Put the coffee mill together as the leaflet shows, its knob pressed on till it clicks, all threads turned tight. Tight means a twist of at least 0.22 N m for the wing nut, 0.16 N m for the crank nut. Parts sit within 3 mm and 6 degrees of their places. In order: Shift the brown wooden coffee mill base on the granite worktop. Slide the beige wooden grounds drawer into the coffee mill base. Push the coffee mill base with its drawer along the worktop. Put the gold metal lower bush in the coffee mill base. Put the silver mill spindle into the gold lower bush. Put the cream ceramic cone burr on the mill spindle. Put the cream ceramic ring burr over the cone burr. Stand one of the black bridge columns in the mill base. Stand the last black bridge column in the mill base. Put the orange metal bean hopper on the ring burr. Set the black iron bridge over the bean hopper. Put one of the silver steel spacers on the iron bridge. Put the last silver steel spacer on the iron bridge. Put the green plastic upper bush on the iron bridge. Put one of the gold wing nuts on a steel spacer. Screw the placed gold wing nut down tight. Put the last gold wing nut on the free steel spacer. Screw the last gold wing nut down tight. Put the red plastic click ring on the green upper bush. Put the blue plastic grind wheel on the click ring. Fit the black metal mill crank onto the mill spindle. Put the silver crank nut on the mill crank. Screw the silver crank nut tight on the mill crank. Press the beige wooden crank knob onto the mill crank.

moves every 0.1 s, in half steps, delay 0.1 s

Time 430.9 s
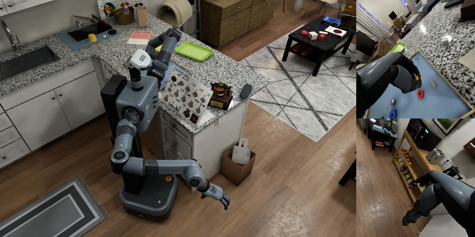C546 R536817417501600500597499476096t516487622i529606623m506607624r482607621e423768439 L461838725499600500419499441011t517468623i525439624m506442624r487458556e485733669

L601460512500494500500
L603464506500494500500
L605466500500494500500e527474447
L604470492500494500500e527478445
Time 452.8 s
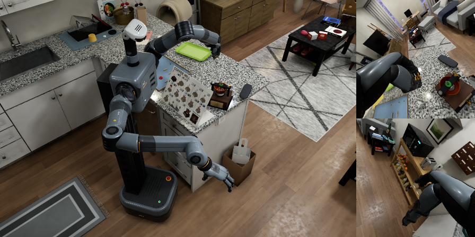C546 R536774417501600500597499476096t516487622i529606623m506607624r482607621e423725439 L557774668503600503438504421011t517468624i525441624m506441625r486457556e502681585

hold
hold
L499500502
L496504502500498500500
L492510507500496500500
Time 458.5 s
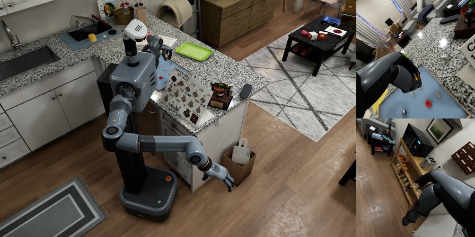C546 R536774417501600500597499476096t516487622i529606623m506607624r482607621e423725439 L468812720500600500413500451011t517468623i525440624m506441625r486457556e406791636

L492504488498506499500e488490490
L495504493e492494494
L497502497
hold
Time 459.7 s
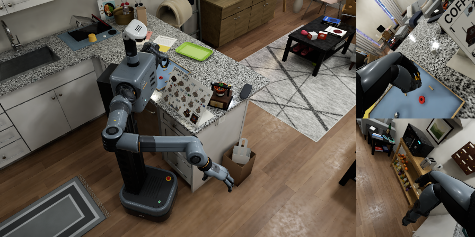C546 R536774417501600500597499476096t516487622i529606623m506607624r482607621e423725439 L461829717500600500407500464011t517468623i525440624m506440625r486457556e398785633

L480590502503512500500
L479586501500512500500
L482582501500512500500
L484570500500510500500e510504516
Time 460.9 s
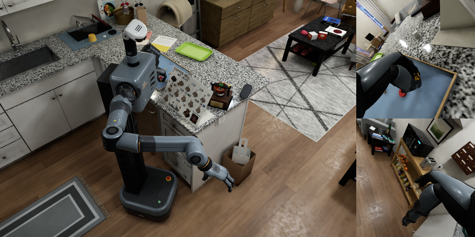C546 R536774417501600500597499476096t516487622i529606623m506607624r482607621e423725439 L453864718500600501402500480011t517468623i525440624m506440625r486457556e402787637

L502510501t503476491i499510496m500515492r500501501
L502512501t504468485i499515494m500519489
L500512500
L500510500t504469486i499515494m500520489r500499500
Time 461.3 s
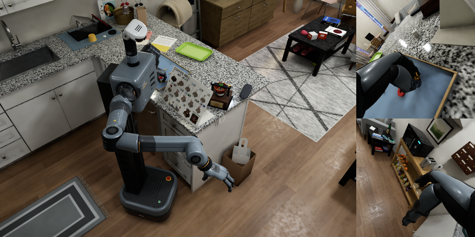C546 R536774417501600500597499476096t516487622i529606623m506607624r482607621e423725439 L453866718500600501402500480007t517465622i524442623m506440625r487458557e403788638

L501510498t504472487m500522487r500499499
L501508498
L500508500t503478491i499511496m500517491
L500508500t501492498i500503499m500506498
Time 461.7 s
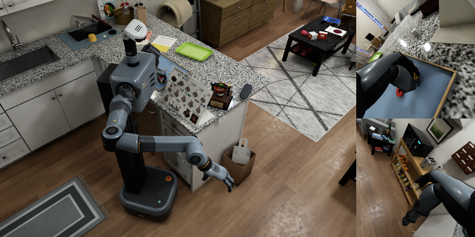C546 R536774416501600500597499476096t516487622i529606623m506607624r482607621e423725439 L454867718500600501402500480007t516464622i524442623m506440625r486457556e403788638

Lt500500499i500499500m500499500r500500501
Lt500501500i500498500m500498500
Lt500501500i500498500m500497500
Lt500501500i500497500m500497500
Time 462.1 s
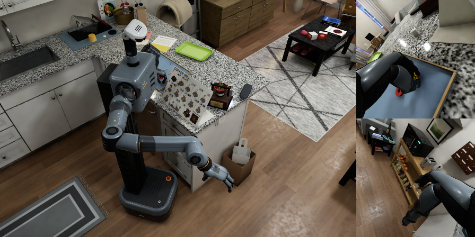C546 R536774417501600500597499476096t516487622i529606623m506607624r482607621e423725439 L454868718500600501402500480011t516467622i525440624m506439625r486457557e403788638

Lt500505500i501494500m500492500r500501501
Lt501513500i501488500m500488499r500501504
Lt501513501i501487501m500488499r500502507
Li501491501m500489500r500502507
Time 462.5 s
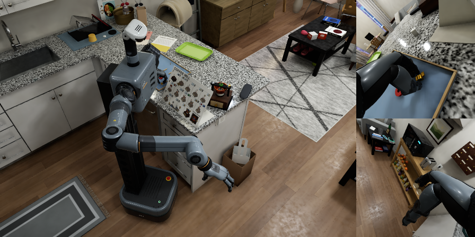C546 R536774417501600500597499476096t516487622i529606623m506607624r482607621e423725439 L453868718500600501402500480027t516475623i526431624m506431624r487458560e404789638

Lm500491501
Lm500491501r500500502
L504500501t500501500i500499500m500490501r500500501
L504488501t500507500i501493500m500484501r500500501
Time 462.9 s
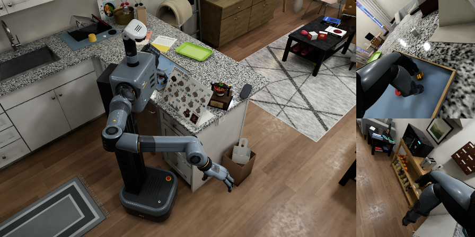C546 R536774417501600500597499476096t516487622i529606623m506607624r482607621e423725439 L453868718500600501402500480039t517482623i526425625m506427623r487460566e403788638

L504474501t500508500i501492500m500481501
L500468500m500490501
L498468499m500502500
L498480499m500507500
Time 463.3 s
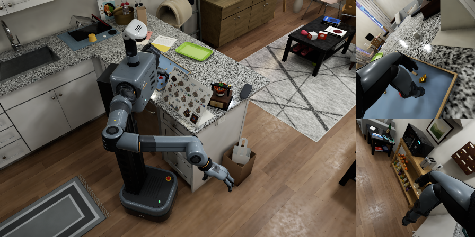C546 R536774417501600500597499476096t516487622i529606623m506607624r482607621e423725439 L454863718500600501402500480059t517489623i527418625m506410624r487460566e402787637

Lm500506500
hold
hold
L502500501
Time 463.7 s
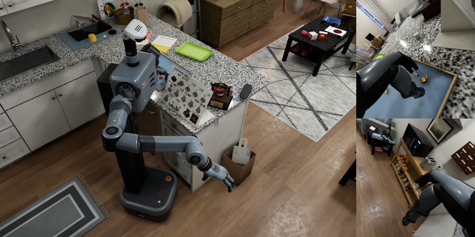C546 R536774417501600500597499476096t516487622i529606623m506607624r482607621e423725439 L454861718500600501402500480056t517490623i527417625m506417624r487460566e401786637

hold
L503492500500502497500t500505500i501494500m500495500
L508480499501504493500t500510500i501490500m500490500
L518474499503506487500
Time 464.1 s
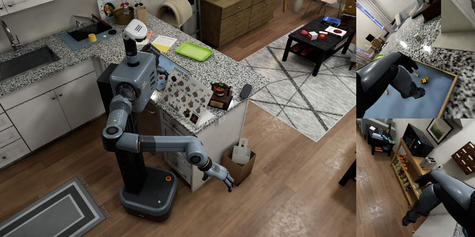C546 R536774417501600500597499476096t516487622i529606623m506607624r482607621e423725439 L454860718501600501402501481062t517492624i527414625m506414624r487460566e401786637

L530474498504508483500
L535482498504508480500
L532494498502506481500
L521504499501506486500
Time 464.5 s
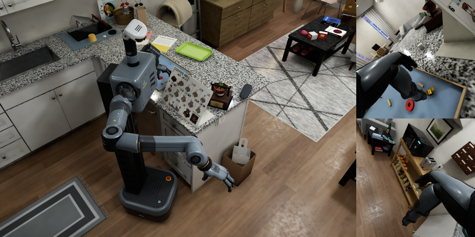C546 R536774417501600500597499476096t516487622i529606623m506607624r482607621e423725439 L461855718515599503402515487076t517500623i528407625m506407624r487460566e401787636

L513508500500504490500
L506508499499502494500
hold
hold
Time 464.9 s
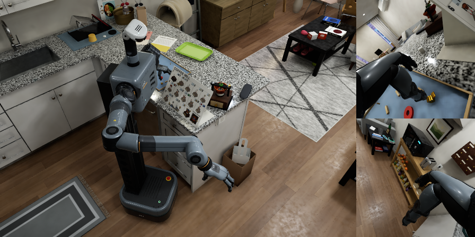C546 R536774417501600500597499476096t516487622i529606623m506607624r482607621e423725439 L464856717521598503403521489076t517500623i528407625m506407624r487460566e403788637

L500500500
hold
L500504500
L500512500
L500518500
L502518501
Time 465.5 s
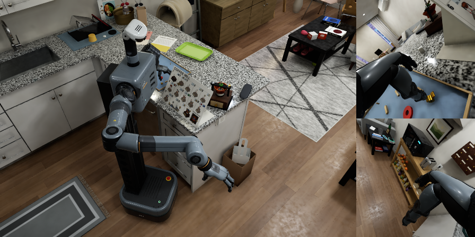C546 R536774417501600500597499476096t516487622i529606623m506607624r482607621e423725439 L464858717521598502403521489076t517500623i528407625m506407624r487460566e404789637

L502514501
L500510500
L500506500
L500506500
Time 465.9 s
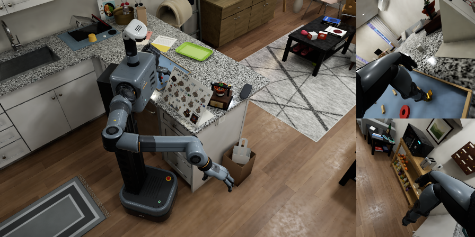C546 R536774417501600500597499476096t516487622i529606623m506607624r482607621e423725439 L464861717521598502403521489076t517500623i528407625m506407624r487460566e405790638

L500508500
L500508500
L500506500
hold
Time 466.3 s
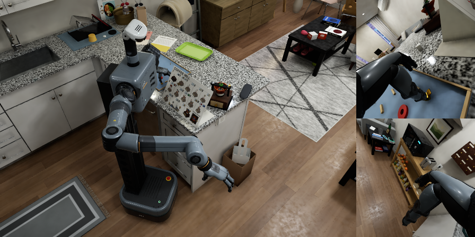C546 R536774417501600500597499476096t516487622i529606623m506607624r482607621e423725439 L464862717521598502403521489076t517500623i528407625m506407624r487460566e406790638

hold
L500502500
L500506500
hold
hold
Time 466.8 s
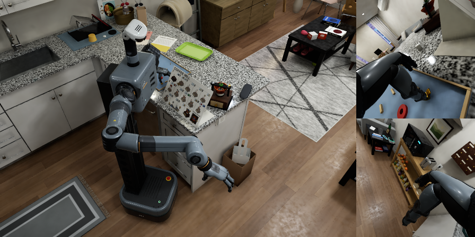C546 R536774417501600500597499476096t516487622i529606623m506607624r482607621e423725439 L464863717520598503403521489076t517500623i528407625m506407624r487460566e406790638

L500504500500500500500
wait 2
L499504502
L497504500
L493504499
